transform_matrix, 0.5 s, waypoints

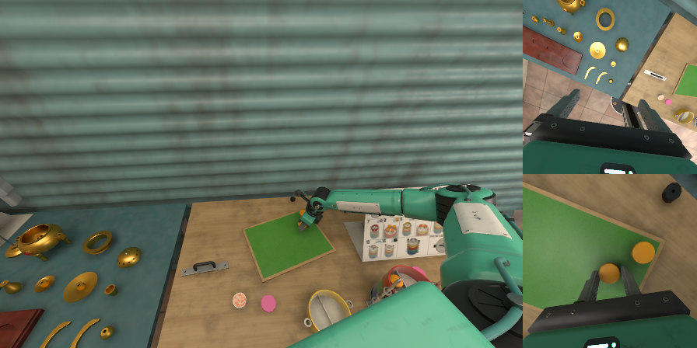R 566 -389 39, 19 12 -97, 55 -83 0, 41. L 548 403 502, 0 0 -100, 0 -100 0, 110. Base. Head -20 40. Camera 135 -29 788, 72 -26 -65, -34 -94 0
right matrix: 0.811 0.552 0.191 0.566 0.539 -0.834 0.122 -0.389 0.227 0.004 -0.974 0.039; gripper: 0.041
left matrix: 1.000 0.001 -0.001 0.548 0.001 -1.000 0.000 0.403 -0.001 0.000 -1.000 0.502; gripper: 0.110
base: 0.000 0.000 0.000
head: -0.348 0.699

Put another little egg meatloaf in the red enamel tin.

right matrix: 0.811 0.552 0.192 0.566 0.539 -0.834 0.121 -0.389 0.227 0.005 -0.974 0.050; gripper: 0.028
left matrix: 1.000 0.001 -0.002 0.548 0.001 -1.000 -0.001 0.403 -0.002 0.001 -1.000 0.502
head: -0.347 0.700
